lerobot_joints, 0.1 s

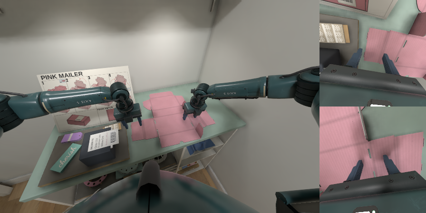R joints 97 39 -122 91 -92 54 43, 526 -214 16, 17 3 -98, 18 -98 0, 60. L joints 84 35 -95 102 -98 77 -103, 455 105 59, 5 -8 -100, 16 -98 9, 60. Torso joints 361. Base. Camera 110 -5 495, 73 -5 -68, -7 -100 0
{"right_j1.pos": 97.4, "right_j2.pos": 38.6, "right_j3.pos": -122.5, "right_j4.pos": 90.9, "right_j5.pos": -91.7, "right_j6.pos": 54.5, "right_j7.pos": 42.6, "right_grip.pos": 54, "left_j1.pos": 84.0, "left_j2.pos": 34.6, "left_j3.pos": -95.2, "left_j4.pos": 101.6, "left_j5.pos": -97.5, "left_j6.pos": 77.4, "left_j7.pos": -103.1, "left_grip.pos": 54, "t1.pos": 361.4, "forward.pos": 0.0, "left.pos": 0.0, "turn_left.pos": 0.0}

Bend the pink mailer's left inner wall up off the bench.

{"right_j1.pos": 96.2, "right_j2.pos": 38.1, "right_j3.pos": -122.8, "right_j4.pos": 90.3, "right_j5.pos": -91.9, "right_j6.pos": 53.7, "right_j7.pos": 43.0, "right_grip.pos": 54, "left_j1.pos": 83.3, "left_j2.pos": 32.6, "left_j3.pos": -95.8, "left_j4.pos": 97.5, "left_j5.pos": -96.3, "left_j6.pos": 78.4, "left_j7.pos": -105.3, "left_grip.pos": 54, "t1.pos": 360.7, "forward.pos": -0.1, "left.pos": -0.1, "turn_left.pos": 0.0}
